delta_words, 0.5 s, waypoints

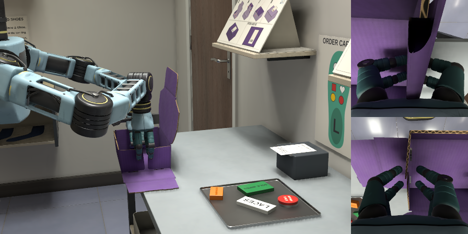R -113 465 1414, 1 100 0, -21 0 98, 26, tips 19 -22 131, 19 21 131, -19 21 131, -19 -21 131. L -153 525 1634, 1 100 0, -22 0 97, 4, tips 19 12 106, 19 -8 105, -19 -9 105, -19 11 106. Base. Camera 1326, -1 24 97, 100 3 0

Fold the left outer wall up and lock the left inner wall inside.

R left 1 up 43 near 2 cw 1 open 13t500495500i500506500m500505500r500494500 L down 8 away 1 tipaway 0 close 4t500494494i500509492m500510491r500488490 B500500500
